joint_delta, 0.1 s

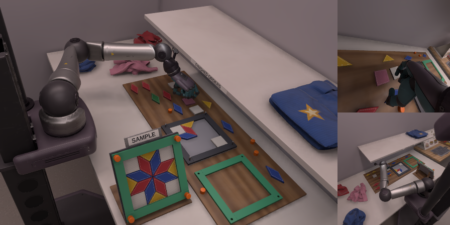R joints -68 93 -93 96 81 58 22, 592 94 51, 0 1 -100, 69 -72 0, 24, tips 16 20 107, 17 74 108, 6 44 74, -9 41 66, -21 40 59. Torso joints 645. Base. Camera -6 -810 851, 38 67 -64, 89 -45 7

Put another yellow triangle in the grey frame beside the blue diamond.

R497492508446536478428499t500500500i500500500m500500500r500500500l500500500 T502 B500500500
